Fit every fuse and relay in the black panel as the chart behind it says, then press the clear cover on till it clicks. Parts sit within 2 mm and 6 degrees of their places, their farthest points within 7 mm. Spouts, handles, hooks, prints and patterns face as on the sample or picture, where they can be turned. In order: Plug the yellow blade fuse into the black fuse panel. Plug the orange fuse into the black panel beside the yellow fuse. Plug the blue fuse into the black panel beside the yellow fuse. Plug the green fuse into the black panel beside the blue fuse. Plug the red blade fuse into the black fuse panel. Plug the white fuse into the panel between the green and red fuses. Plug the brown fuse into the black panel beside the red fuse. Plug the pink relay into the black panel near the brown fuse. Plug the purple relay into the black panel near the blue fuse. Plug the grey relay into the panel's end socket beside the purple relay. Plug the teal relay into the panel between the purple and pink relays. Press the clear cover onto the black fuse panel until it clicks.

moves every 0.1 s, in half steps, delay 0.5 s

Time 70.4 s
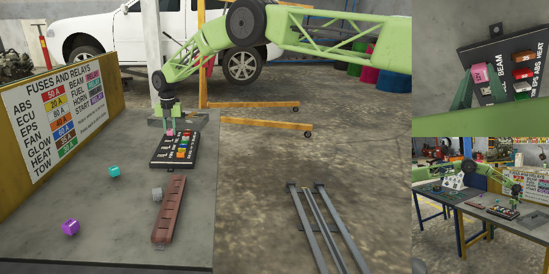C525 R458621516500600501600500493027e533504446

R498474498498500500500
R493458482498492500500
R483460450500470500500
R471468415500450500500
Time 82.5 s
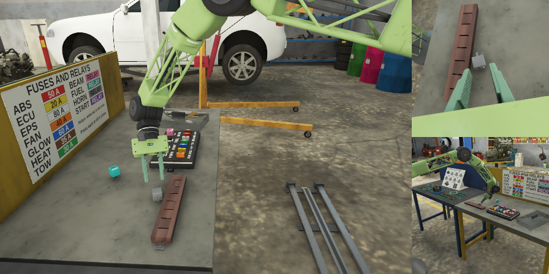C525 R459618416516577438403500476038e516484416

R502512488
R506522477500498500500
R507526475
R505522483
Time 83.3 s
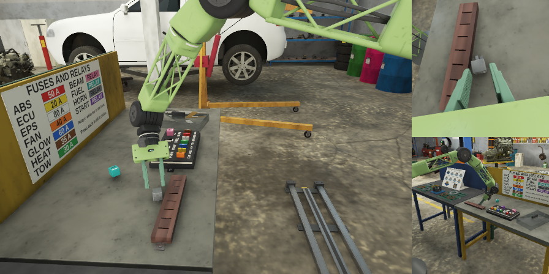C525 R460622412516577438403500475038e514486414

hold
hold
hold
hold
hold
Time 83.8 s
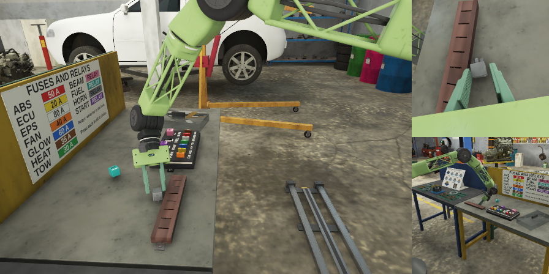C525 R460624411516577438403500475038e514486414

hold
hold
R500486500
R500468500
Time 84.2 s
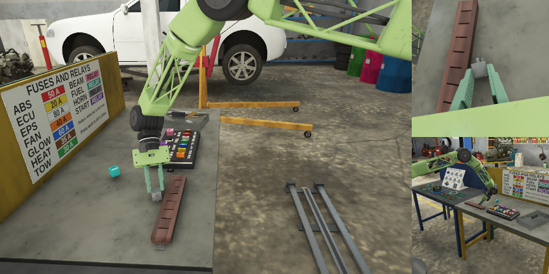C525 R460624411516577438403500475028e514486414

R500446500
R500434500
R500434500
R500440500
R500456500
R500472500
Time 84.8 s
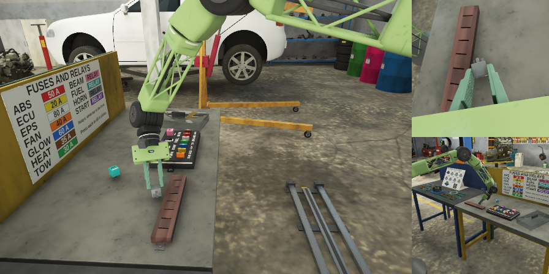C525 R460619411516577438403500475028e514484413

R500488500
hold
hold
hold
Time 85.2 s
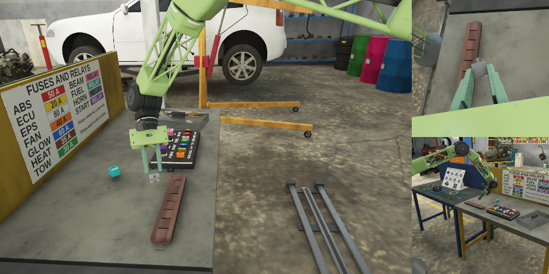C525 R460605411516577438403500475028e518471411

B500499500
B503492497
B509480492
B514467486
B519456482
B523449480
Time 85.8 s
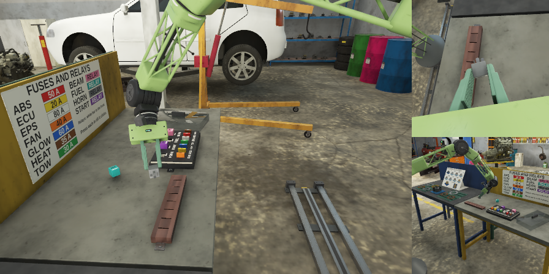C525 R460603411516577438403500475028e518470411

B525447479
B525449479
B522456482
B518466486
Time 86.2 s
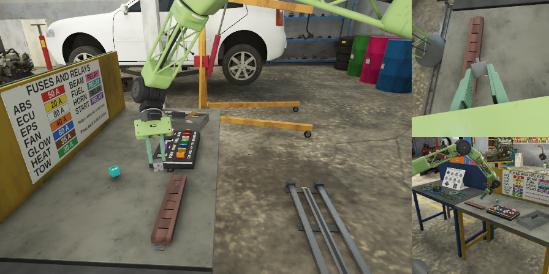C525 R463603424515577438403500477028e521470423

B512479491
B505491496
hold
hold
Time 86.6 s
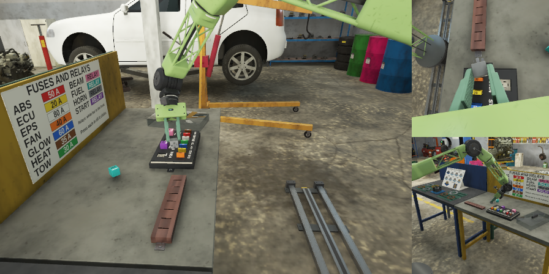C525 R471603462511577437401500483028e529470457

hold
hold
hold
hold
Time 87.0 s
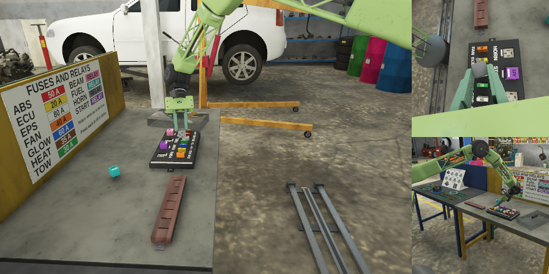C525 R475603481509576436401500486028e533470474

R496500499506512501500
R490502500512526500500
R484502501520542500500
R477506502527556497500
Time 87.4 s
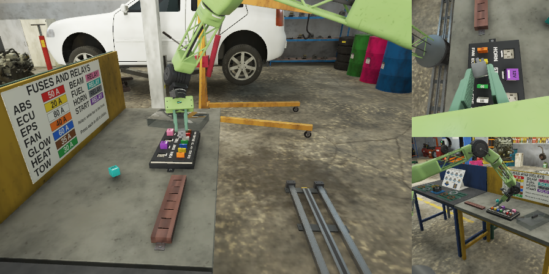C525 R475603480509577436401500486028e532470473

R477504502530564493500
R481504503530566491500
R485504505529562487500
R487502504525558486500
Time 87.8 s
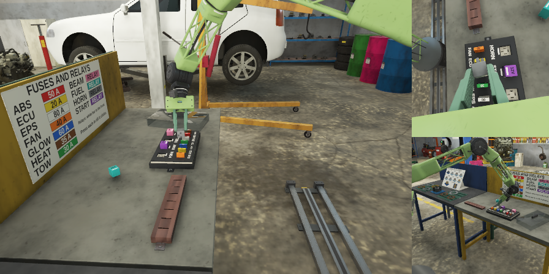C525 R473604480498582442400500505028e534464472

R489502502521552486500
R493502503517544485500
R496502501513538486500
R496502501511536486500
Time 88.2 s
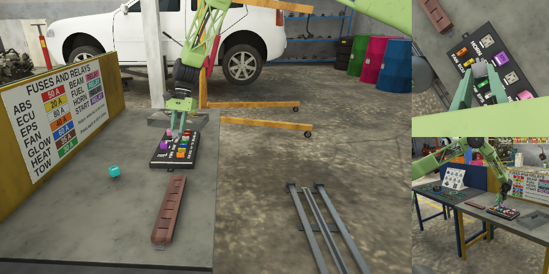C525 R468605481482593467414501551028e535452464

R496502501511536486500
R496500499509536485500
R498500500507538483500
R498502498507538483500
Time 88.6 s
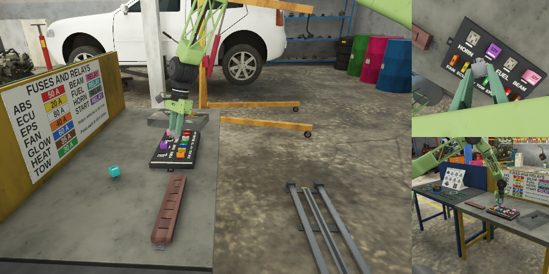C525 R467605481483598486436500577028e533448456

R498502498508542481500
R498498498506546479500
R497500493504550476500
R498500491501558472500
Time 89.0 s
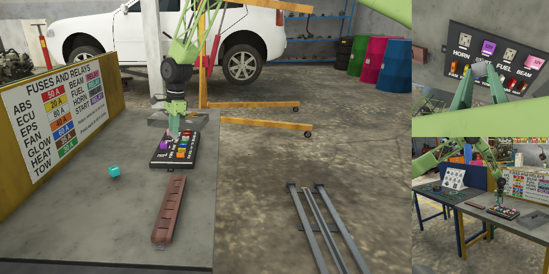C525 R466605481492600496460501592028e529448451

R498498489498564469500
R497498485494568468500
R495498481489570470500
R491498480485568471500
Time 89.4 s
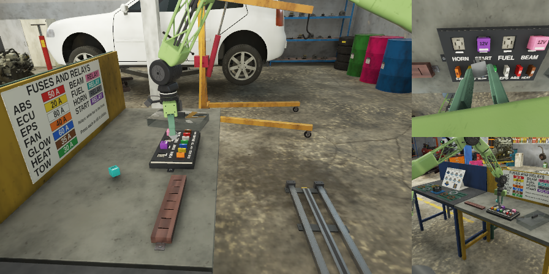C525 R465605480507600500493500600028e525452447

R489496480481568472500
R488496477476570475500
R486496477473570479500
R482494478470568484500
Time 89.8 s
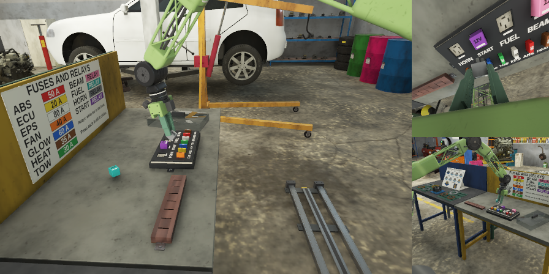C525 R465605477527595487542500591028e520462448

R477494480470568486500
R477498482469566490500
R477508484470562495500
R480524488476552500500
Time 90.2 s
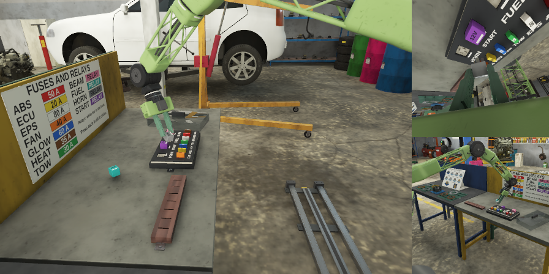C525 R462604472530585457582500557028e520475456

R483538493482540501500
R491542496490522500500
R496536497498508502500
R498522498
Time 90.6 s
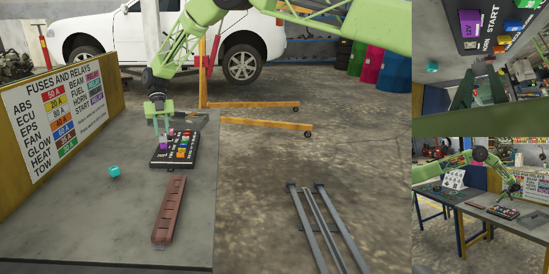C525 R458603469513572432598499518028e522480464

R500512500
hold
hold
R502502500
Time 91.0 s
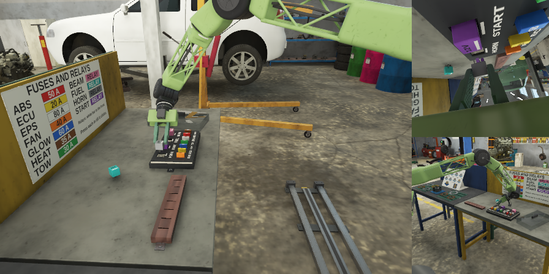C525 R455611467496564423600500494028e524486470

R502506500
R502512498
R500514498500498500500
R500514500
R500514500
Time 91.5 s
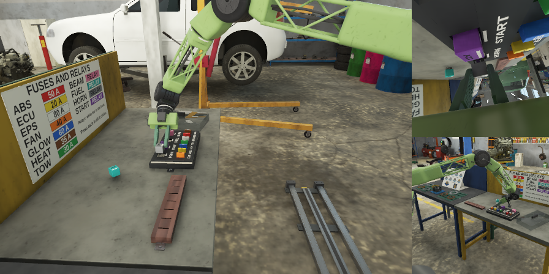C525 R455613467495564424600500494028e524488470

R500516500
hold
hold
hold
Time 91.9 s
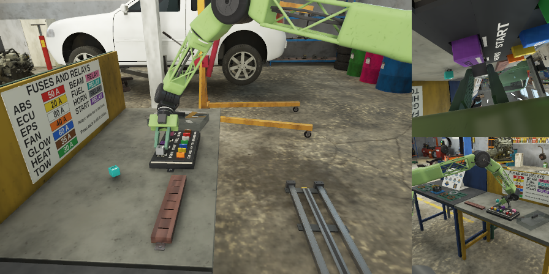C525 R455615467495564424600500494028e523490471

R500506500
R500502500502500500510
hold
hold
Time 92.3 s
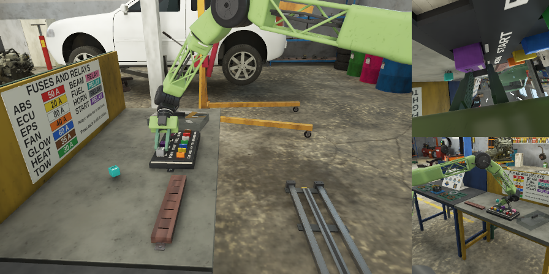C525 R455617467496564423600500495028e523492471

hold
hold
hold
R499486514504500499500
R501476527513500498500
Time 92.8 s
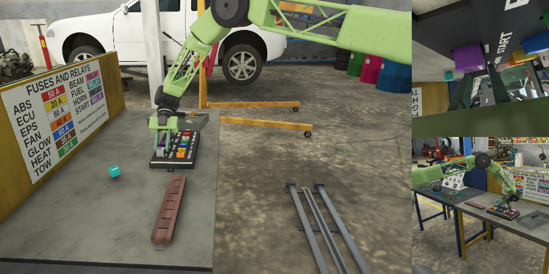C525 R455617467496564423600500495038e523492471

R501480518535500498500
R500494500558500496500
R498496487570500497500
R500496490572500495500
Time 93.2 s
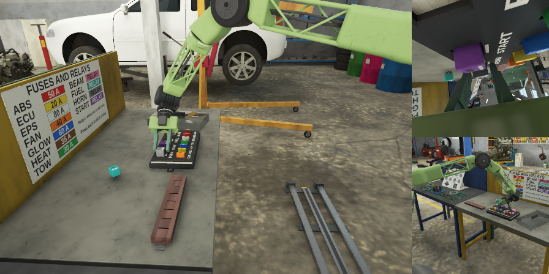C525 R455616468496565424600500495038e524491471

R499496492566500496500
R499494492558500496500
R499498496545500496500
R499508496531500498500
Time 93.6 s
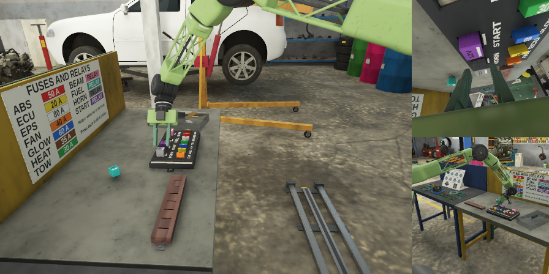C525 R455614469497588452600500494038e523472460

R498514498518500499500
R498512500
R500506500
hold
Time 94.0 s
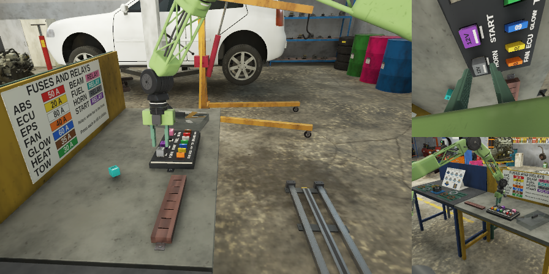C525 R455613468500600492600500494038e520458443

hold
hold
R500502500500500500462
hold
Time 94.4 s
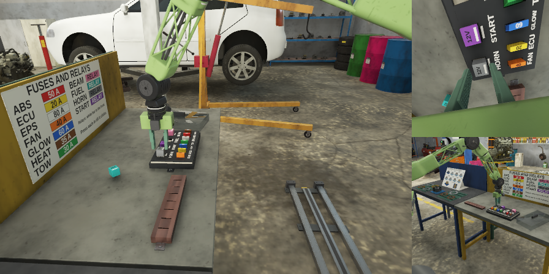C525 R455615468500600500600500494038e518459440

hold
hold
hold
hold
hold
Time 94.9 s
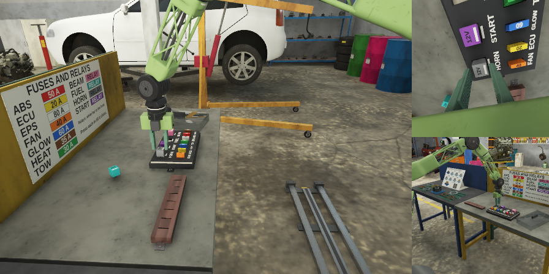C525 R455615468500600500600500494026e518459440

R500506500
R500516500
R500522500
R502524500
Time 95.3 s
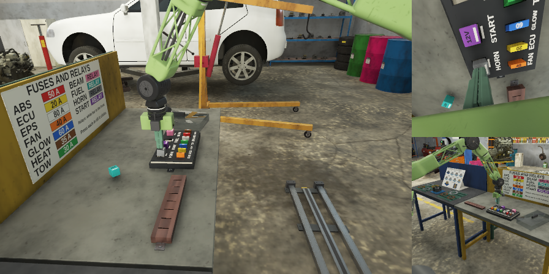C525 R455615468500600500600500494000e518459440

R504530501
R506536501
R506540501
R506536499
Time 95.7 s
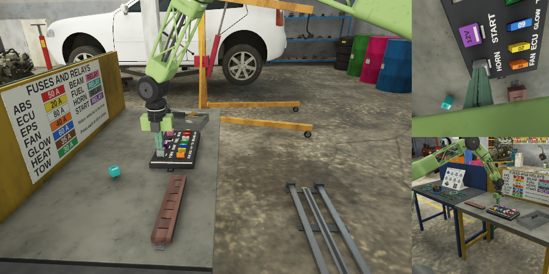C525 R454616468499600500600501494000e517460440

R506532499
R506520499
R506510501
R506502501
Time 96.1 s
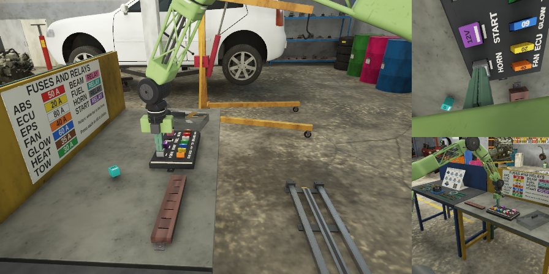C525 R454618468499600500600501494000e517461440

R506498501
hold
hold
hold
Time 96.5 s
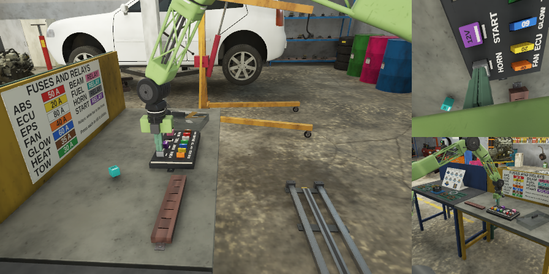C525 R454618468499600500600501494000e517461440

hold
R500498500
R500482500
R495468495500496500500
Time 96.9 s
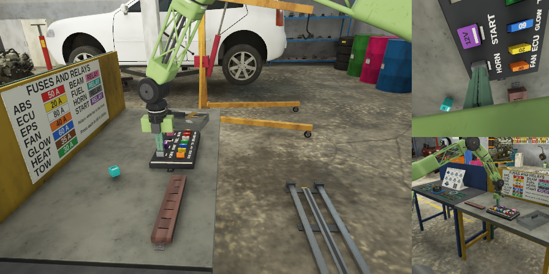C525 R455618468500600500600500494000e517461440

R467470478500478500500
R435484456500460500540
R413496441500448500540
R406498436500442500540
R404500436500442500533
R408504438500444500500
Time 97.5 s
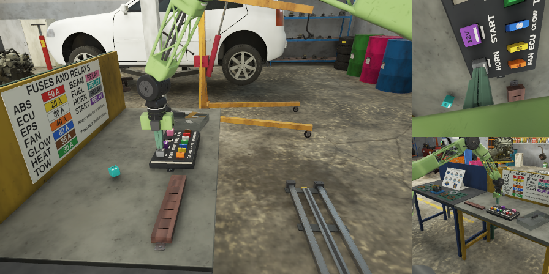C525 R455614467500600500600500495000e518458439

R420506447500452502500
R437514456500462502500
R462520475500476500500
R482522489500488500500
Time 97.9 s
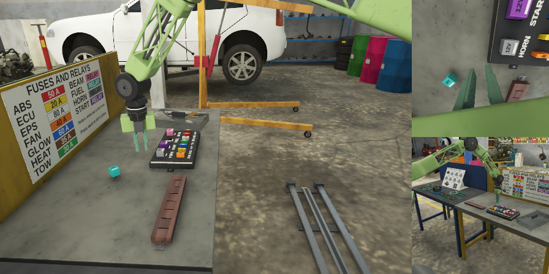C525 R438611456500600500595500531027e512463430

R494514497
R498510498
hold
hold
